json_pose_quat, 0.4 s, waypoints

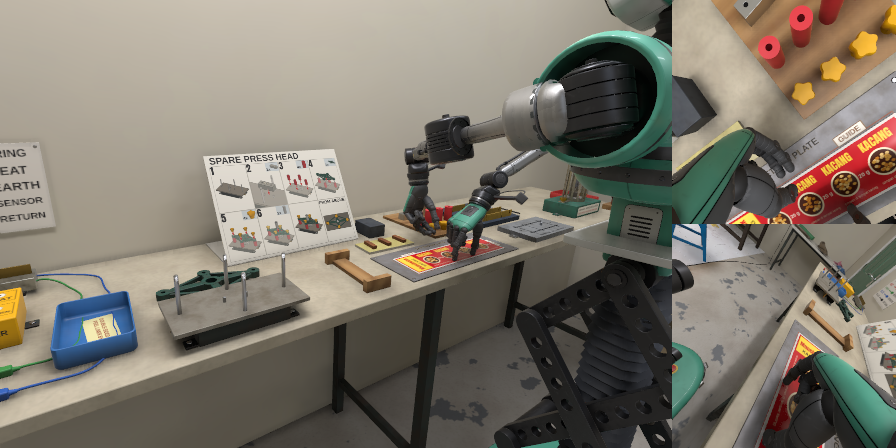R 368 10 20, 1 0 -100, 0 100 0, 40, tips 15 9 124, 15 85 125, 6 43 74, -10 41 66, -22 39 60. L 490 7 59, -76 1 -65, -65 0 76, 14, tips 15 -33 124, 24 -61 126, 6 -62 125, -10 -40 66, -22 -39 59. Base. Camera -264 884 424, 78 -54 -31, -56 -83 3
{"right": {"position": [0.368, 0.010, 0.020], "rotation": [0.006, 0.001, 1.000, 0.001], "gripper": 0.040, "thumb": [0.015, 0.009, 0.124], "index": [0.015, 0.085, 0.125], "middle": [0.006, 0.043, 0.074], "ring": [-0.010, 0.041, 0.066], "little": [-0.022, 0.039, 0.060]}, "left": {"position": [0.490, 0.007, 0.059], "rotation": [0.293, 0.642, -0.643, -0.297], "gripper": 0.014, "thumb": [0.015, -0.033, 0.124], "index": [0.024, -0.061, 0.126], "middle": [0.006, -0.062, 0.125], "ring": [-0.010, -0.040, 0.066], "little": [-0.022, -0.039, 0.059]}, "base": [0.000, 0.000, 0.000]}

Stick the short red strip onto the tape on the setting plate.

{"right": {"position": [0.368, 0.010, 0.033], "rotation": [0.002, 0.005, 1.000, 0.002], "middle": [0.006, 0.043, 0.073], "ring": [-0.010, 0.041, 0.065], "little": [-0.021, 0.039, 0.059]}, "left": {"position": [0.493, 0.007, 0.115], "rotation": [0.293, 0.642, -0.643, -0.298], "gripper": 0.013, "index": [0.024, -0.062, 0.125], "middle": [0.006, -0.061, 0.125], "ring": [-0.010, -0.040, 0.065], "little": [-0.021, -0.039, 0.059]}}
